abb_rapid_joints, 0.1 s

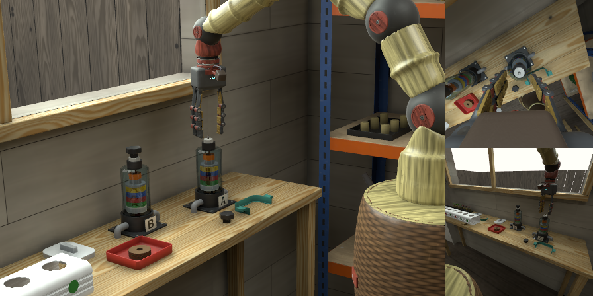R joints 45 32 20 65 0 61 15, 540 -508 234, 2 -1 -100, -87 -49 -1, 58. Torso joints 245. Base. Camera 465 1496 695, 2 -97 -25, -100 -1 -2
MoveAbsJ [45.0,32.1,20.3,65.1,0.2,61.1,15.3], vmax, fine, tool0;
g_MoveTo 57.5;
Set_torso [244.9];
Set_base [0.0,0.0,0.0];

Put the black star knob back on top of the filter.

MoveAbsJ [43.6,26.5,22.4,70.8,0.3,59.5,-1.5], vmax, fine, tool0;
